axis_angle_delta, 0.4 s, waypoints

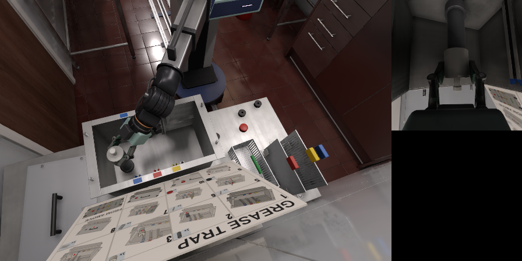R 678 -557 140, 26 -72 -64, 94 34 0, 51. Camera 931 -418 767, -38 19 -91, 32 95 6

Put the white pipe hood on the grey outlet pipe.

position: 0.0 0.0 -2.4; gripper: 4.1
